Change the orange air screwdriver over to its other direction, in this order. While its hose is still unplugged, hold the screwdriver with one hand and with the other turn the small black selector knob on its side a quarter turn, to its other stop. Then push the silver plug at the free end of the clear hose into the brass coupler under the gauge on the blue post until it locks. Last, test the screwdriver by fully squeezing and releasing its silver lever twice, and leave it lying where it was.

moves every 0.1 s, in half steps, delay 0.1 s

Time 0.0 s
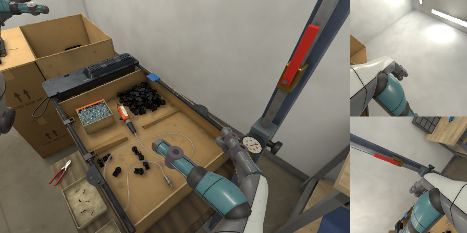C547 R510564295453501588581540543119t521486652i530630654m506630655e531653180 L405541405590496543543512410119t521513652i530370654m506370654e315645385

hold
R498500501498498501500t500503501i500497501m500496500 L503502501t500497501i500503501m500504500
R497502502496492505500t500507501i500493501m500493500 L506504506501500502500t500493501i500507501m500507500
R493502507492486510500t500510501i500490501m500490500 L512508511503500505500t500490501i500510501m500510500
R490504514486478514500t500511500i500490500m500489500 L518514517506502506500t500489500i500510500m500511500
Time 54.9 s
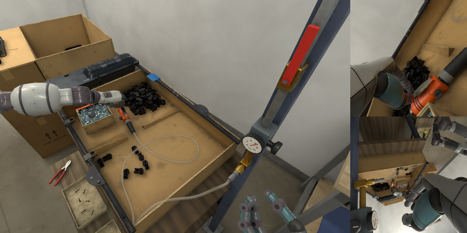C547 R550610287478481596431572499018t521539653i529577655m506577654e523618140 L422692454505589545411525461000t522451654i530434655m505436655e290628379

L500524500t501488496i500509497m501503498
L500522500t501489496i500509496
Lt500496499i500504498m500499500
Lt500499499i500502499
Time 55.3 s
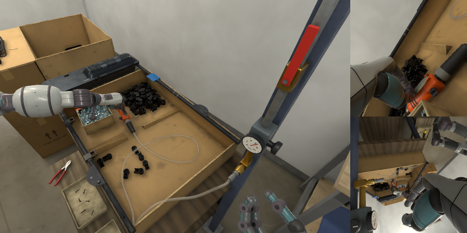C547 R550610287478481596431572499018t521539653i529577655m506577654e523618140 L422695454506589545412526461000t521449653i530436655m506438653e291629379

Li500502499m500499500
Lt500499499
hold
L500514500
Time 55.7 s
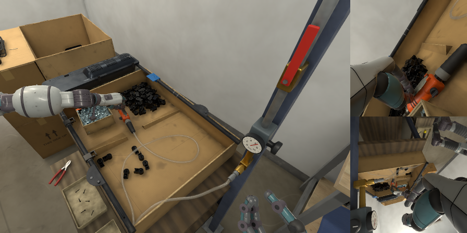C547 R550610287478480596431572499018t521539653i529577655m506577654e523618140 L422695454506589545412526461000t521450652i530435655m506437653e291629379

hold
hold
hold
hold
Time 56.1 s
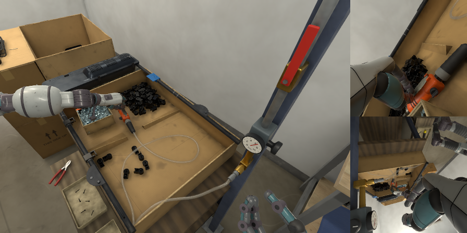C547 R550610287478480596431572499018t521539653i529577655m506577654e523618140 L422695454506589545412526461000t521450652i530435655m506437653e291629379

hold
hold
hold
hold
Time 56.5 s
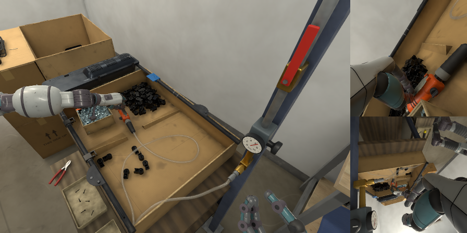C547 R550610287478480596431572499018t521539653i529577655m506577654e523618140 L422695454506589545412526461000t521450652i530435655m506437653e291629379

hold
hold
hold
hold
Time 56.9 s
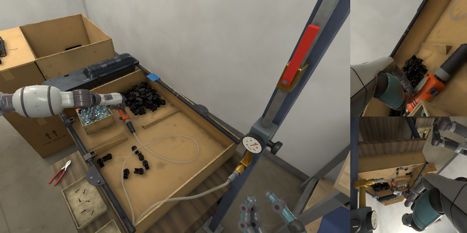C547 R550610287478480596431572499018t521539653i529577655m506577654e523618140 L422695454506589545412526461000t521450652i530435655m506437653e291629379

hold
hold
hold
hold
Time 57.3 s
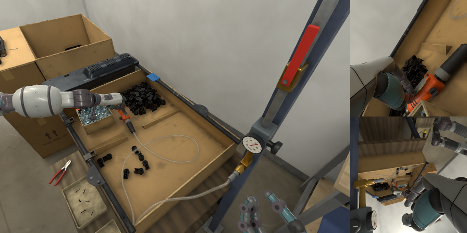C547 R550610287478480596431572499018t521539653i529577655m506577654e523618140 L422695454506589545412526461000t521450652i530435655m506437653e291629379

L500506500
L500498500e504490502
L500484500t500498500
L500472500
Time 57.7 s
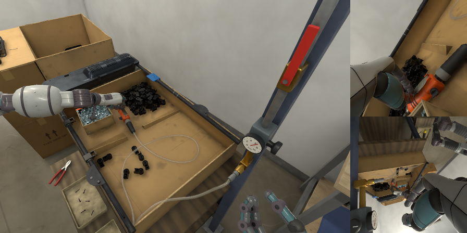C547 R550610287478481596431572499018t521539653i529577655m506577654e523618140 L422695454506589545412526461000t521450652i530435655m506437653e291628379

L498476501t501497500i500503500
L501478502i500503499
L500488500
hold
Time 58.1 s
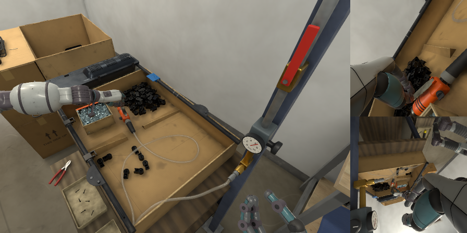C547 R550610287478481596431572499018t521539653i529577655m506577654e523618140 L422689454506589545411525461000t521450653i530435655m506437653e290626379

L500504500
L500512500
L500520500
L500524500t500498499
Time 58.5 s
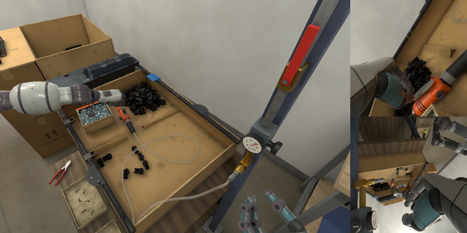C547 R550610287478481596431572499018t521539653i529577655m506577654e523618140 L422690454506589545411525461000t521449653i530435655m506437653e290626379

L500524500
L500524500
L500524500
L500522500
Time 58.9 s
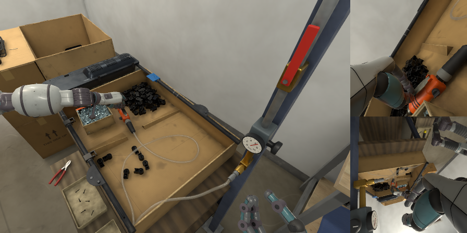C547 R550610287478481596431572499018t521539653i529577655m506577654e523618140 L422694454506589545411525461000t521450653i530435655m506437653e291628379

L500516500
hold
hold
hold
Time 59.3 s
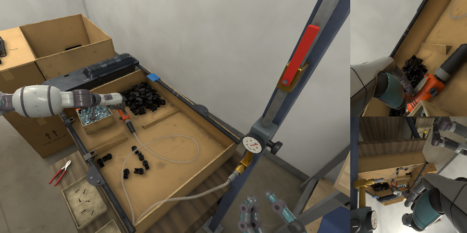C547 R550610287478480596431572499018t521539653i529577655m506577654e523618140 L422695454506589545412526461000t521450653i530435654m506437653e291628379

hold
hold
hold
hold
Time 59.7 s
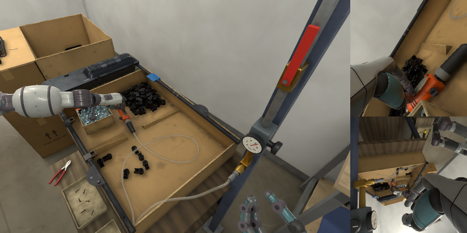C547 R550610287478480596431572499018t521539653i529577655m506577654e523618140 L422695454506589545412526461000t521450653i530435654m506437653e291628379

hold
Lt500498499
hold
hold
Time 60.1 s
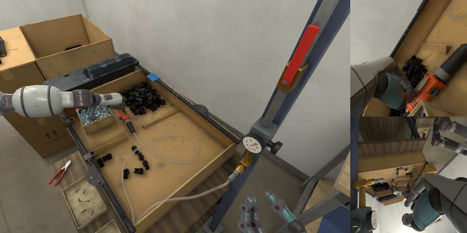C547 R550610287478480596431572499018t521539653i529577655m506577654e523618140 L422695454506589545412526461000t521450653i530435654m506437653e291628379

L500506500t500501500i500499500m499497501
L500492500t500512501i500488502m499486502
L499464498t500524501i501478501m500477501
L496434498t500525500i500474501m500475500
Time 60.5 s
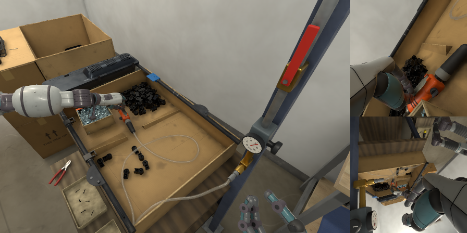C547 R550610287478481596431572499018t521539653i529577655m506577654e523618140 L422694454506589545412526461000t521453653i530434654m506432654e291628379

L493412493i500480499
L488402489t501507500i499491499e480470492
L483402485m500497500e479470490
L482404481
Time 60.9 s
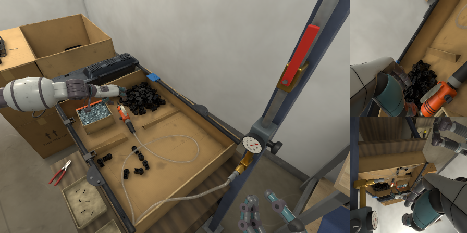C547 R550610287478481596431572499018t521539653i529577655m506577654e523618140 L420678453506589545411525461049t521477653i530407655m506408655e287624378

L475408476
L473412474
L475428476
L482448481
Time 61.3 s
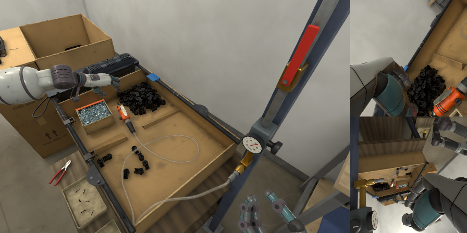C547 R550610287478481596431572499018t521539653i529577655m506577654e523618140 L415658448506589545411525461051t522477653i530407655m506407655e281619375

L491474489
hold
hold
hold
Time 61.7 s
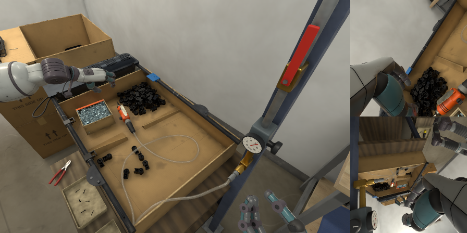C547 R550610287478481596431572499018t521539653i529577655m506577654e523618140 L413651445506589545411525461051t522477653i530407655m506407655e279618373

hold
L500500500
hold
hold
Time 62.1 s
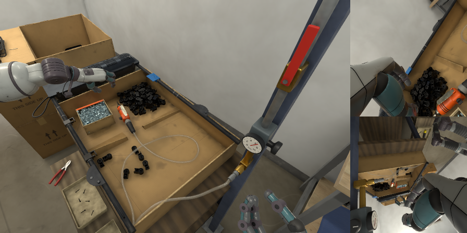C547 R550610287478481596431572499018t521539653i529577655m506577654e523618140 L413651446506589545411525461051t522477653i530407655m506407655e279618373

hold
hold
hold
hold
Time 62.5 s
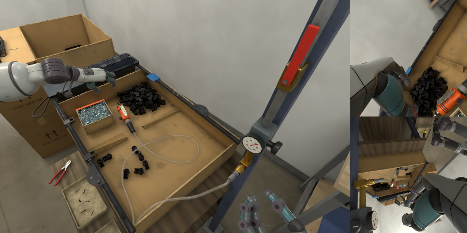C547 R550610287478481596431572499018t521539653i529577655m506577654e523618140 L413651446506589545411525461051t522477653i530407655m506407655e279618373

done
